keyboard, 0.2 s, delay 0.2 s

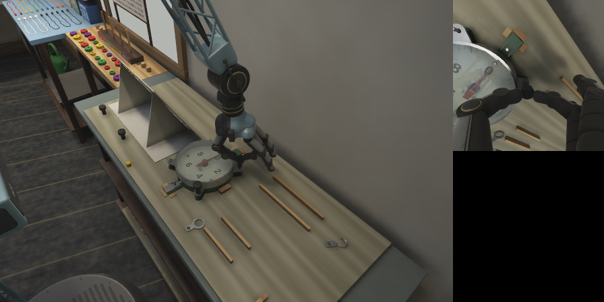R 53 635 637, 16 99 -3, 97 -16 -19, 18, tips 0 -23 159, 30 95 176, 0 18 161, -30 95 176. Camera 722, 1 69 72, 100 -1 0

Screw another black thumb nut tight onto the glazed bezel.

> f1 x15
